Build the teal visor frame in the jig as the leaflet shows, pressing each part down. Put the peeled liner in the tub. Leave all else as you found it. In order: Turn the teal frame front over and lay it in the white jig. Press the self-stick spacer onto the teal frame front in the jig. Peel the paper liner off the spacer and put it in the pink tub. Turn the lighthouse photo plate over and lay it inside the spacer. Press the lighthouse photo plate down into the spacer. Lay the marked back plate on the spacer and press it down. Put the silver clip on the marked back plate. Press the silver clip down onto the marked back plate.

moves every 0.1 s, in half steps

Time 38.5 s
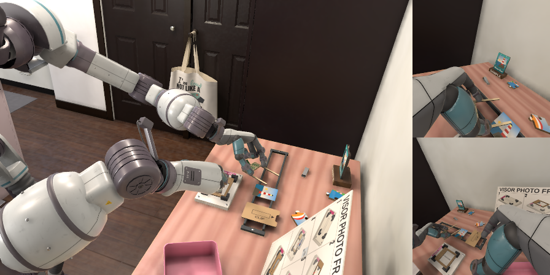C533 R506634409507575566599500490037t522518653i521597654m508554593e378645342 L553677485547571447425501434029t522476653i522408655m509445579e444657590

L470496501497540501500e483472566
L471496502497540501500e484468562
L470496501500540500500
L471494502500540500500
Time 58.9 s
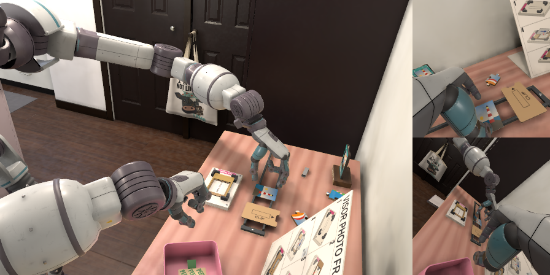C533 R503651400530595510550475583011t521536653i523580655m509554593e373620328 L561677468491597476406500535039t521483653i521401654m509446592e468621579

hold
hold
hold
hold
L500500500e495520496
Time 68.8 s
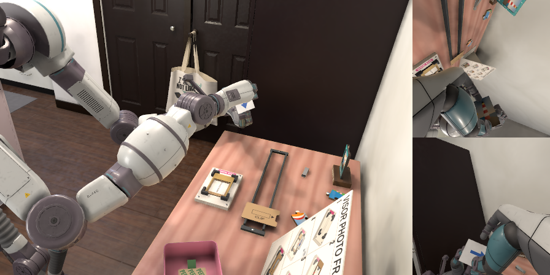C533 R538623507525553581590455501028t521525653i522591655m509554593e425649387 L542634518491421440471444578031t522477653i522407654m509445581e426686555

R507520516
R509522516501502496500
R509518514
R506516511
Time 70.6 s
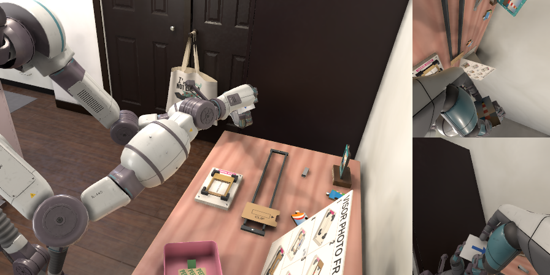C533 R540628511527552581589454500019t522530653i523585654m509554587e425653392 L542634519491421440471444578031t522477653i522407654m509445581e426686555

Rm500500496
Rm500500496
Rm500500496
Rm500501497
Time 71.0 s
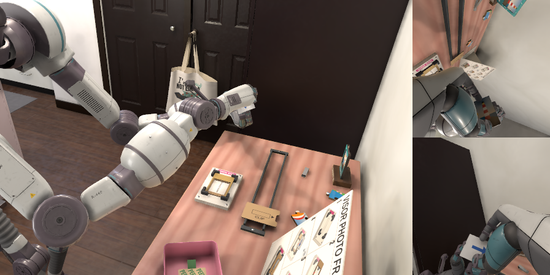C533 R540628511527552581589454500019t522530653i523585654m509554582e425653392 L542634519491421440471444578031t522477653i522407654m509445581e426686555

Lt499497500i500502500m500499501
Lt499501500i500498500m500500505
Lt499505500i500495500m500500508
Lt499506500i500494500m500500508
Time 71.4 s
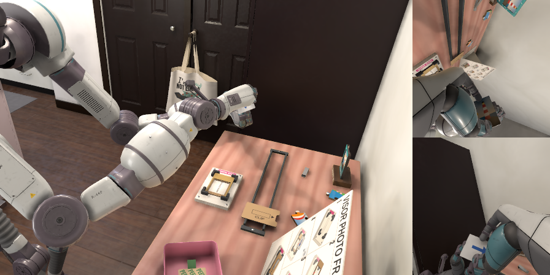C533 R540628511527552581589454500020t522530653i523585654m509555581e425653392 L542634519491421440471444578033t522479653i522405654m509446587e426686555

Lt499507500i499493501m500500507
Li499495501
Lt499505500i499496500
hold
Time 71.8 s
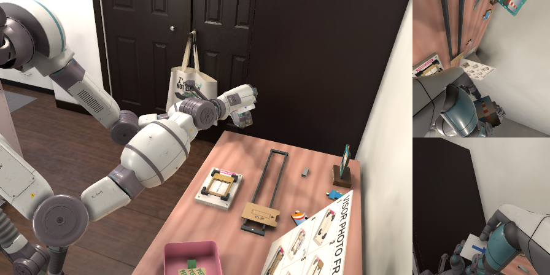C533 R540628511527552581589454500020t522530653i523586654m509555581e425653392 L542634518491421440471444578042t522484653i521398654m509446593e426686555

hold
Ri500498500 Lt499499500
Rt500501500i500499500m500500501 L500502500t500494500i501505500m500500498
Rm500500502 L501504503t500492500i501507500m500501496
Rm500500503 L503512508
L507518516t500495500i500505500m500500496
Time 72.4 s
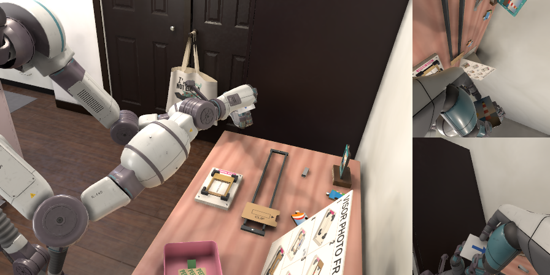C533 R540628511527552581589454500020t522530653i523586654m509555583e425653392 L542635519491421440471444578033t522479653i522403654m509446589e426686555

R501502498 L506528522502500501500t500504500i500498500m500499504
R498504495499502502500 L505532526504498500500t500506500i500496500
R494510489496504505500 L502534527512496498500
R490518483490508509500i500499500m500500501 L497530525519492497500
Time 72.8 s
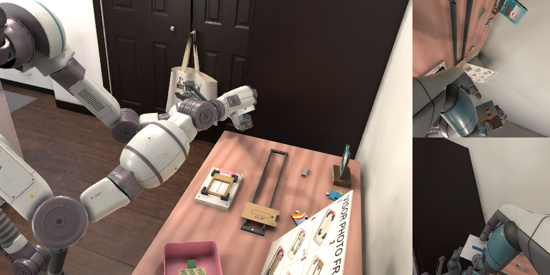C533 R540629510528554580589455499020t522530653i522586654m509555584e424654392 L543641524491423437469442575039t521483653i522401654m509445593e426686559

R487526473485510511500 L492524520524490494500
R483536467482512514500 L487520512528488494500
R481542460478516517500 L484514509533488494500
R479548455475518520500e494492478 L480512507536486495500
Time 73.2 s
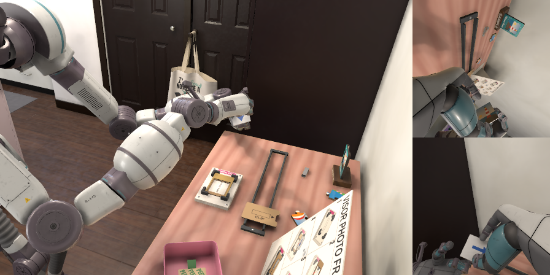C533 R537637503529566570593464496020t522530653i522586655m509555585e422656389 L541646526494437422461430560040t521483653i522401654m509445593e421687567

R480550453472518521500e499484476 L480510507536486495500
R478552453472518521500e501484481 L479510505537486493500
R479554455474518522500t500502499e503486486 L481510505537484493500
R480552453474518522500i500498499m500500499 L479510505535484492500
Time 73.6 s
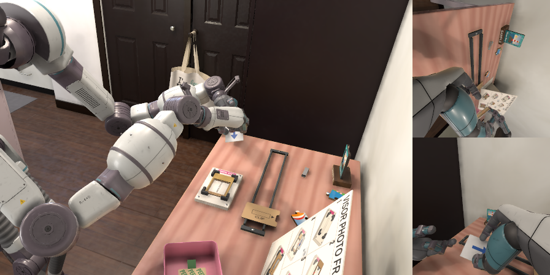C533 R532649493526581553597477488020t522530653i522586655m509555585e421653385 L537649527501460408453419534040t521483653i522401654m509445593e414689577

R479552455472518523500t500503499m500500498 L479510505535486494500
R479552455472518523500i500497499m500500497 L479510505535486494500
R481552456472518521500 L480510503537486493500
R481554456472518521500m500501498 L480510501537486493500
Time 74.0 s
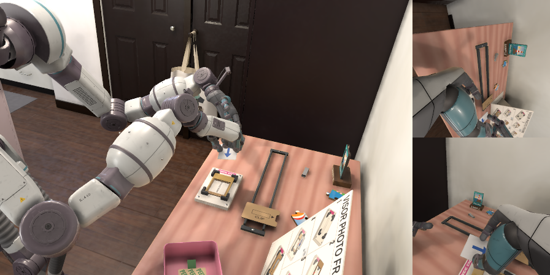C533 R528660482518592534597488479020t521530653i522586654m509555582e422651384 L533653527510485402447416508040t521483653i522401654m509445593e408688586

R482552458474518522500e514482503 L480508501536486495500e480494533
R483554461475516520500 L480508501535486494500
R486550464478514517500 L480510501535486494500
R489546474483510515500 L478510500535486494500
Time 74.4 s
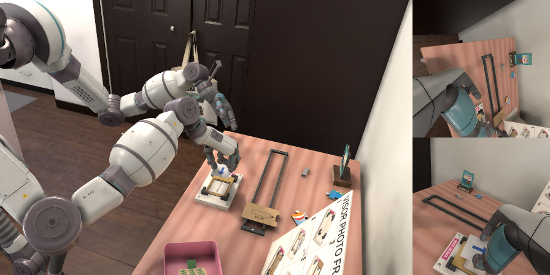C533 R524672473508598516595497468020t521530653i522586654m509556581e424649385 L529656527521509403444419480040t521483653i522401654m509445593e404687593

R492534482487508510500t500502500i500498500 L481508499533488494500
R495526490t500501500i500499500m500499502 L485506500526490495500
R498518495497502503500 L489506500519494497500
Rm500499503 L492504499513496499500
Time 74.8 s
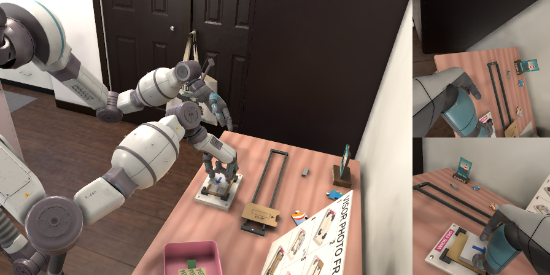C533 R522677470504599510594500465020t521530653i522586654m509555583e424650386 L526658527529527408444427461040t521483653i522401654m509445593e402685597

L496502499509496499500
hold
hold
L500500500
hold
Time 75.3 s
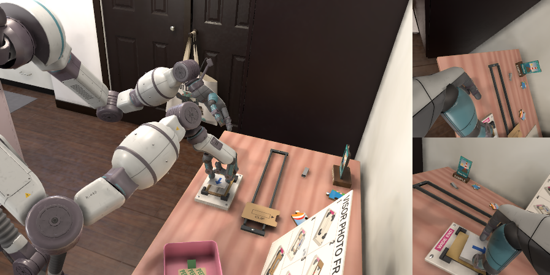C533 R522678470504599510594500465020t521530653i522586654m509554585e424650386 L526658527530530410444429457040t521483653i522401654m509445593e402685598

R501502498
R499508497
R499516497
R499522497503502499500
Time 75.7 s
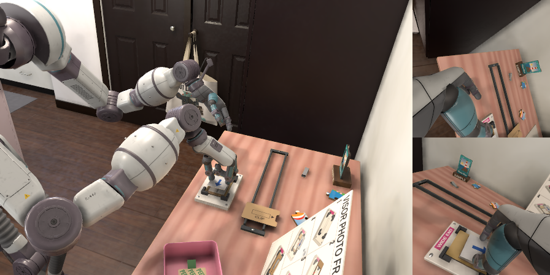C533 R522680470504599510594500465020t521530653i522586654m509554585e423651386 L526658527530530410444429457040t521483653i522401654m509445593e402685598

R499522497e491508494
R499520497e493504495
R501512498
R500508500
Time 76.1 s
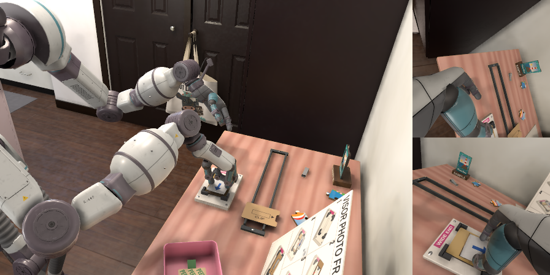C533 R522683469504599511593500464020t521530653i522586654m509554585e422652385 L526658527530530410444429457040t521483653i522401654m509445593e402685598

hold
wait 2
Rm500500501
Rt500498500i500502500m500500504
Rt500496500i500504500m500500503
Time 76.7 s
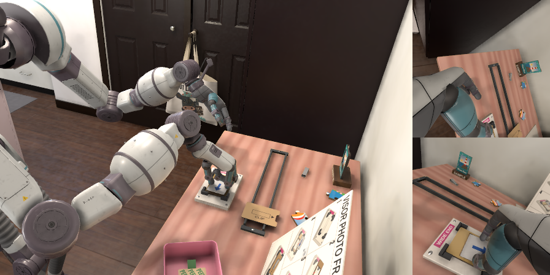C533 R522684469504599511593500464020t521530653i522586654m509554586e422652385 L526658527530530410444429457040t521483653i522401654m509445593e402685598

Rt500495500i499504500m500500503
Rm500500505
hold
hold
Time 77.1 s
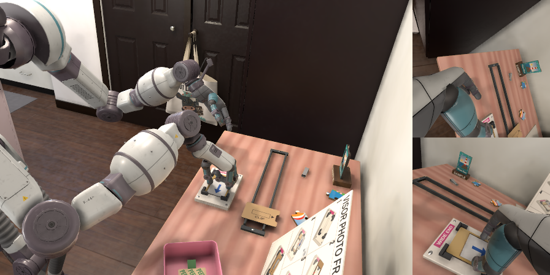C533 R522684469504599511593500464026t521526653i522590654m509554592e422652385 L526658527530530410444429457040t521483653i522401654m509445593e402685598

hold
R500498500
R500496500
hold
R500498500
hold
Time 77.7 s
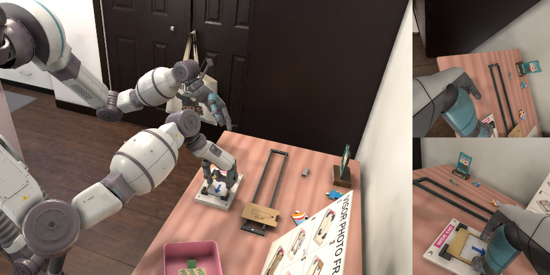C533 R522683469504599511593500464027t521525653i522590654m509554592e422652385 L526658527530530410444429457040t521483653i522401654m509445593e402685598

hold
R500500500503500499500t500503500i500498500
R500500500505500498500t500507500i501494500
R499500497508500497500t500510500i501491500
R500500496510500497500t500499500i500500501
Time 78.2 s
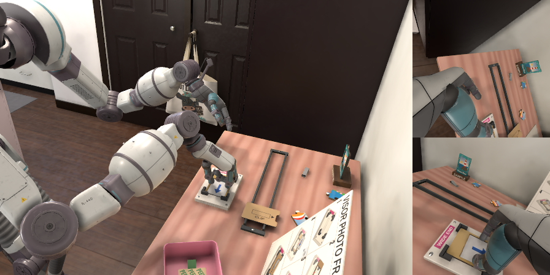C533 R522683469506599514593500464018t521532653i523585654m509554592e420653384 L526658527530530410444429457040t521483653i522401654m509445593e402685598

R500500496512498496500t500502500i500497500m500500499
R500500496512498496500t500499500i500499500m500500501
R499504497510500495500t500503501i501495500
R499506497508500497500t500503500i501496500
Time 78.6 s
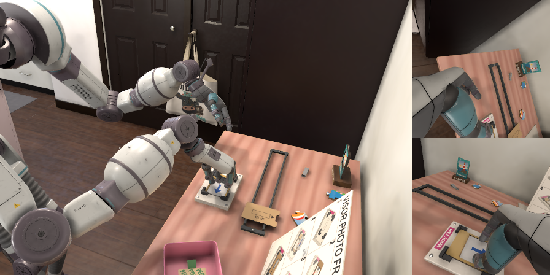C533 R522683469508597522594500465016t521532653i523583655m509554593e417655381 L526658527530530410444429457040t521483653i522401654m509445593e402685598

R500510500505500498500t500504500
R500510500i500497499m500500499
R500512500t500505499i500494499m500500496
Rt500501500i499500500m499500500
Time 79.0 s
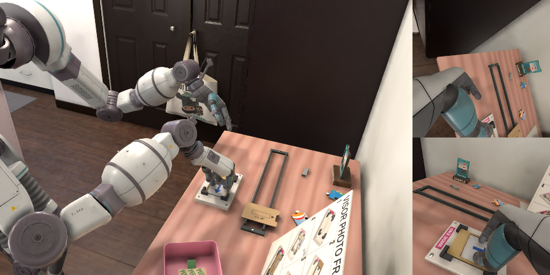C533 R522685469509597524594500465010t522536653i524578654m509554592e415657381 L526658527530530410444429457040t521483653i522401654m509445593e402685598

R501508498t500502500i500499500m500500501
R501508498500500500500t500505499i500497499m500500498
Rm500500496
Rt499500501i499503501m500500501
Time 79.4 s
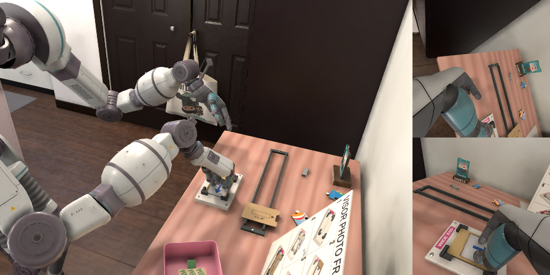C533 R522685469509597525594500465005t522539652i524575653m509554589e415657381 L526658527530530410444429457040t521483653i522401654m509445593e402685598

Rt499497501i499505501 L501500498t500498500i500502500
R500504500 L504502491503500499500t500496500i500503500m500500499
R500502500 L506504479507498498500t500493500i500506500m500501496
R501494498t498496501 L510504459512496498500t500499500i500501500m499500500
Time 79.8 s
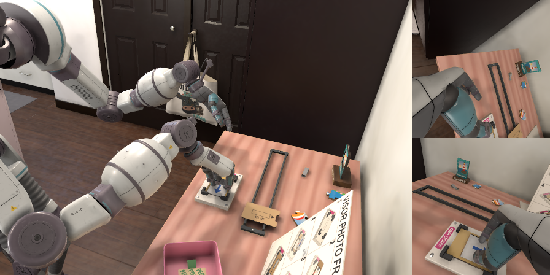C533 R522685469509597524594500465008t522538653i523579655m509554592e415657381 L526659525531532410444430456035t521480653i522404654m509446592e403685597

R500482496e504488491 L514506443516494498500t500502500
R497466486503498499500t499499500 L517508423521492495500t500503500m500500502
R492454476505496498500t500501499 L520510411526490495500
R488448459510496497500 L522512399528488494500
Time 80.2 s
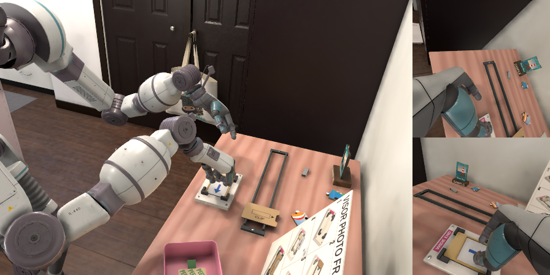C533 R522678466509596526594500466011t521536653i523579655m509554592e415654377 L530661511536543418445438443036t521481653i522403654m508446593e412685588

R485442445514494497500 L524512396530488495500
R481440428516492498500e457476429 L524514391530488495500
R478438418517490496500e446472423 L524512391530488495500e564486413
R478438414519490497500e440474423 L523514393530486495500e564482409
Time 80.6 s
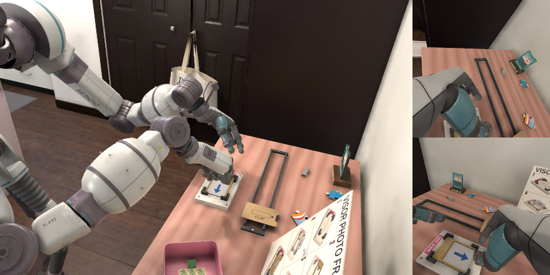C533 R518666453510593536596501471010t521536653i523579655m509554592e407650364 L536665490545558432449454427036t521481653i522403654m509446593e425683571

R476440413520490497500e436474428 L522514395531486493500e560478403
R477440411520490497500 L523516393530488495500e555478399
R479438412519490495500 L525514394530488495500e553470394
R479440412519488495500 L525516394530488495500e549466392
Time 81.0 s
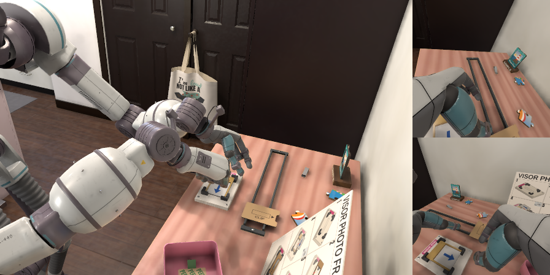C533 R513653436510587549598501478010t521536653i523579655m509554592e394645350 L542668469552569450455473415036t521481653i522403654m509446593e437678551

R476440413521488495500 L525516394530488495500e543462390
R478440414520490497500 L522520401528490494500e535464395
R480444419519492497500 L517524412524490494500e524466406
R484452431516492498500 L514526432519492497500
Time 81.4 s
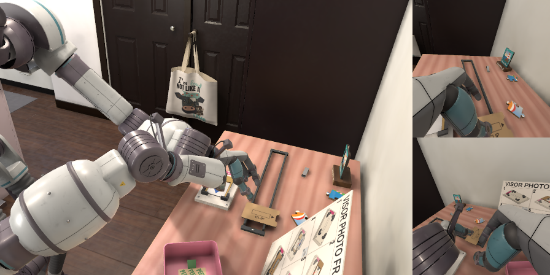C533 R509640418508579560599501486010t521536653i523579655m509554592e382639340 L547673449558575469461493408036t521481653i522403654m509446593e445671529

R485462445512492498500 L511524451514494497500
R489472461510496497500 L507522471509498499500
R494482476507498498500 L503520486504498500500
R497492490 L501512496
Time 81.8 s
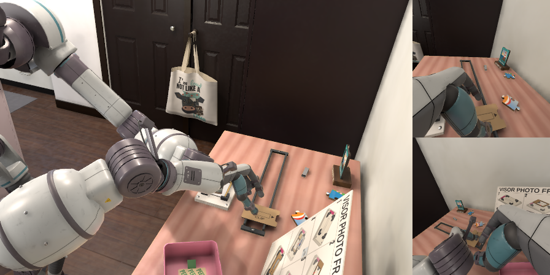C533 R506634410507575566599500489010t521536653i523579655m509554592e376636336 L549677442560577477464500407036t521481653i522403654m509446593e446668520

R499498497
hold
hold
R491500494 L504508500
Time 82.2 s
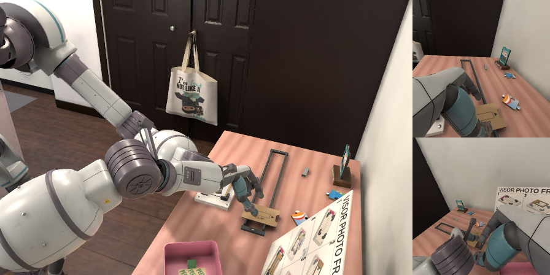C533 R506634409507574566599500489010t521536653i523579655m509554592e376636336 L549678442560577477464500407036t521481653i522403654m509446593e446668520

R484500487 L509516499
R468500477 L512526498
R454500469 L512530498498502499500
R441500459 L509528499
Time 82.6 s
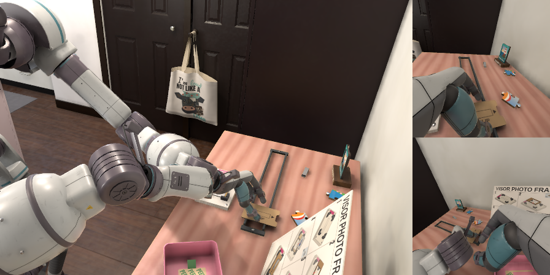C533 R499634404507575566599500489010t521536653i523579655m509554592e369635333 L551683442560577476464500407036t521481653i522403654m509446593e445669519

R432500454 L504522500
R436500455 L503514499
R446500462 L500510500
R463500473
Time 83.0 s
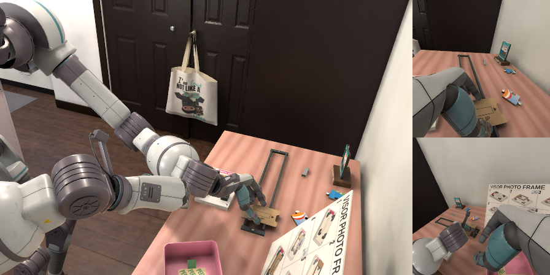C533 R486634395508575566599500489010t521536653i523579655m509554592e353629327 L552686442560576476464499407036t522481653i522403654m509446593e444670519

R477500482
Li499499500
R499500497
hold
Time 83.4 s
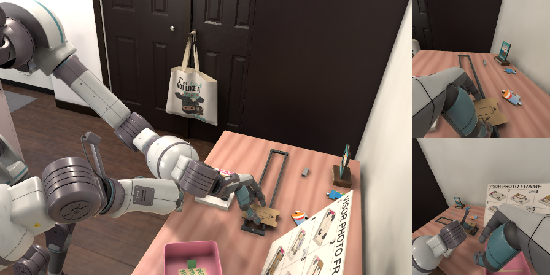C533 R484634394507575566599500489010t521536653i523579655m509554592e349627325 L552686442560576476464500407037t522482653i521403654m509446593e444670520

R500500500 Lt499499500
Lt499498500i500501500
Lt499495500i500505500
Lt500492500i501508500
Lt500489500i501511500
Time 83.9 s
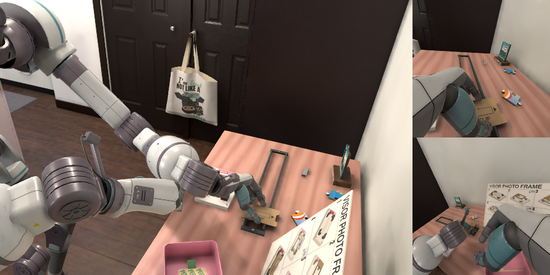C533 R484634394507575566599500489010t521536653i523579655m509554592e349627325 L552686442560576476464500407030t522477653i522408655m509446593e444670520

L501506498t499497500i500502500m500500499
Lt499496499i500504499m500500497e506496502
Lt499493499i500507499m500501496
L502506501t499493499m500500496
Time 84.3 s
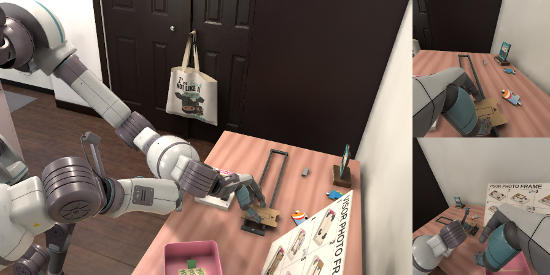C533 R484634394507575566599500489010t521536653i523579655m509554592e349627325 L552686442560576476464500407028t523476653i522408655m509446590e445669520

Lm500500496
L502506501m500500496
L502502501
L502496501m500500496
